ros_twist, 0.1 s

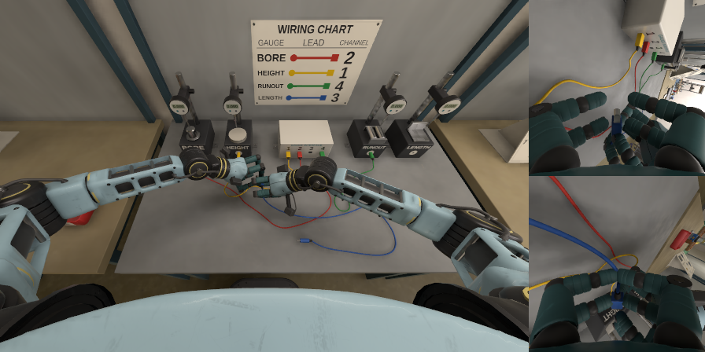R 411 18 81, 16 71 -69, -31 70 65, 0, tips 19 -5 107, 19 6 107, -19 13 108, -19 -12 108. L 462 14 90, 24 -73 -64, 21 -60 77, 22, tips 19 19 109, 19 -19 109, -19 -18 109, -19 18 109. Base. Head 0 57. Camera 123 0 619, 54 0 -84, 0 -100 0

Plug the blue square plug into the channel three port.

right_twist: {linear: {x: 0.012, y: -0.022, z: -0.007}, angular: {x: -0.09, y: -0.08, z: 0.00}}
right_gripper: {position: 0.000}
right_thumb: {thumb_x: 0.000, thumb_y: 0.000, thumb_z: 0.000}
right_index: {index_x: 0.000, index_y: 0.000, index_z: 0.000}
right_middle: {middle_x: 0.000, middle_y: 0.000, middle_z: 0.000}
right_ring: {ring_x: 0.000, ring_y: 0.000, ring_z: 0.000}
left_twist: {linear: {x: -0.010, y: 0.117, z: 0.073}, angular: {x: 0.09, y: -0.08, z: 0.00}}
left_gripper: {position: 0.028}
left_thumb: {thumb_x: 0.000, thumb_y: 0.000, thumb_z: 0.000}
left_index: {index_x: 0.000, index_y: 0.000, index_z: 0.000}
left_middle: {middle_x: 0.000, middle_y: 0.000, middle_z: 0.000}
left_ring: {ring_x: 0.000, ring_y: 0.000, ring_z: 0.000}
cmd_vel: {linear: {x: 0.000, y: 0.000}, angular: {z: 0.00}}
head: {pan: 0.00, tilt: 0.00}
